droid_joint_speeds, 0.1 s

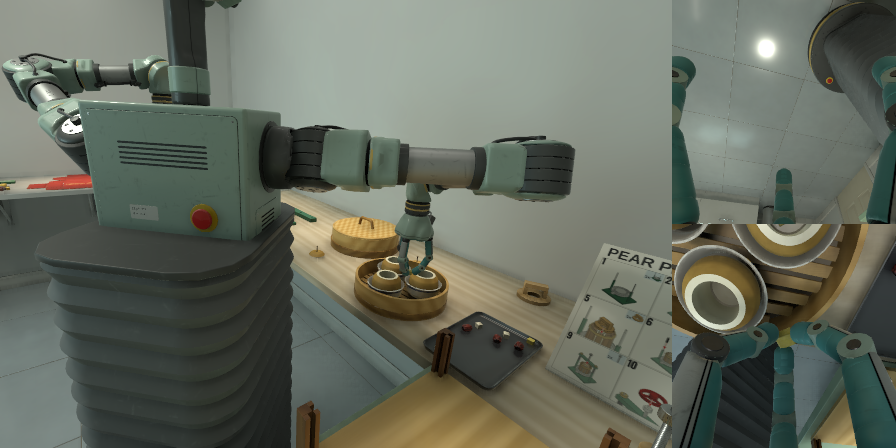R joints 69 97 -83 136 -126 94 -17, 256 -432 133, -1 0 -100, -88 -47 0, 13, tips 0 -14 147, 13 7 147, -12 7 147. L joints 129 60 -106 120 -105 119 -72, 376 298 351, 0 0 -100, 0 -100 0, 142, tips 0 82 147, 71 -41 147, -71 -41 147. Torso joints 415. Base. Camera -533 -336 490, 94 12 -30, 14 -99 5

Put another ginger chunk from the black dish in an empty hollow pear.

[-0.15, -0.43, -0.05, -0.11, -0.20, -0.06, 0.45, 1.00, 0.000, 0.000, 0.000, 0.000, 0.000, 0.000, 0.000, 0.000, 0.000, 0.00, 0.00, 0.00, 0.01, 0.00, 0.00, 0.00, 0.00, 0.000, 0.000, 0.000, 0.000, 0.000, 0.000, 0.000, 0.000, 0.000, 0.000, 0.000, 0.000, 0.00]
